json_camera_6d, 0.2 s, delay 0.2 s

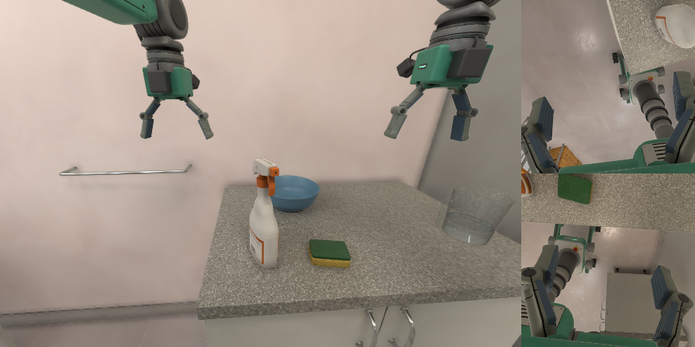R 291 -67 346, -2 93 37, 100 5 -8, 97. L -179 -76 421, 0 93 36, 100 1 -4, 116. Base. Head 2 21. Camera 467, 0 -93 -36
{"right": {"position": [0.291, -0.067, 0.346], "rotation": [0.092, -0.367, 0.926, 0.996, 0.053, -0.078], "gripper": 0.097}, "left": {"position": [-0.179, -0.076, 0.421], "rotation": [0.039, -0.357, 0.933, 0.999, 0.015, -0.036], "gripper": 0.116}, "base": [0.000, 0.000, 0.000], "head": [0.039, 0.363]}

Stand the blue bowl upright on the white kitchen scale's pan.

{"right": {"position": [0.263, -0.050, 0.430], "rotation": [0.293, -0.372, 0.881, 0.951, 0.212, -0.227], "gripper": 0.050}, "left": {"position": [-0.179, -0.076, 0.421], "rotation": [0.039, -0.357, 0.933, 0.999, 0.014, -0.036], "gripper": 0.116}, "base": [0.000, 0.000, 0.000], "head": [0.039, 0.363]}
